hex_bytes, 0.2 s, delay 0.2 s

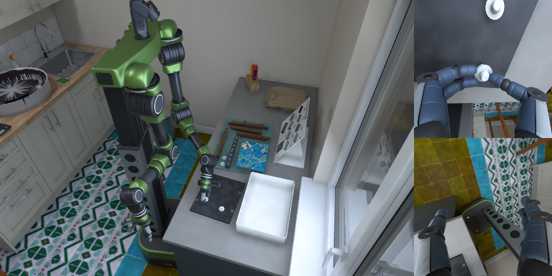R -371 1247 743, -35 94 4, -84 -33 44, 126, tips 0 -75 146, 12 74 147, -12 74 147. L -57 1389 1017, -4 99 -13, -25 -14 -96, 16, tips 0 17 129, 12 -18 131, -12 -15 130. Base. Camera 1443, -2 67 74, 100 3 0

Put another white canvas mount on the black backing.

7FD8037FE800800800000800800800800800800800800800800800800800800800FD6800800800800800800800800800800800800
